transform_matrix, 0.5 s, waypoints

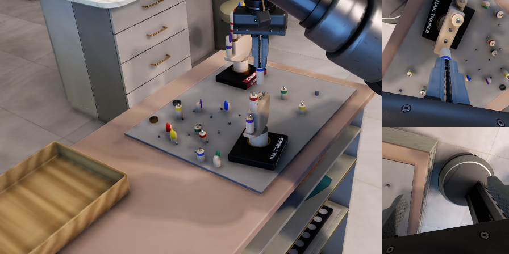R 399 -220 261, 0 0 -100, -68 -73 0, 110. L 407 277 251, 0 0 -100, 73 69 0, 5. Camera -331 851 708, 74 -38 -56, -51 -86 -8
right matrix: 0.734 -0.680 0.000 0.399 -0.680 -0.734 0.001 -0.220 -0.001 -0.001 -1.000 0.261; gripper: 0.110
left matrix: -0.687 0.727 0.005 0.407 0.727 0.687 -0.003 0.277 -0.005 0.001 -1.000 0.251; gripper: 0.005

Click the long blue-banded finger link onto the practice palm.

right matrix: 0.734 -0.680 0.000 0.400 -0.680 -0.734 0.001 -0.221 0.000 -0.001 -1.000 0.260
left matrix: -0.696 0.718 0.001 0.388 0.718 0.696 0.006 0.301 0.004 0.005 -1.000 0.246; gripper: 0.000
